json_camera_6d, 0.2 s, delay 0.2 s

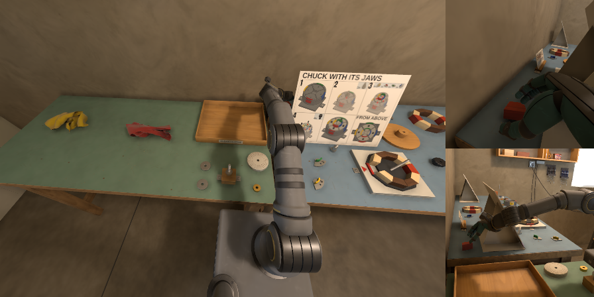R 320 -268 828, 12 -7 99, 99 -5 -12, 45, tips 13 11 105, 17 68 105, 3 68 105. Base. Camera 1430, 0 -59 -81
{"arm": {"position": [0.320, -0.268, 0.828], "rotation": [-0.055, -0.996, -0.068, 0.992, -0.046, -0.121], "gripper": 0.045, "thumb": [0.013, 0.011, 0.105], "index": [0.017, 0.068, 0.105], "middle": [0.003, 0.068, 0.105]}, "base": [0.000, 0.000, 0.000]}

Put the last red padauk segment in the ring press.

{"arm": {"position": [0.368, -0.270, 0.850], "rotation": [-0.059, -0.996, -0.073, 0.991, -0.050, -0.124], "gripper": 0.045, "thumb": [0.013, 0.010, 0.105], "index": [0.017, 0.069, 0.105], "middle": [0.003, 0.068, 0.105]}, "base": [0.000, 0.000, 0.000]}
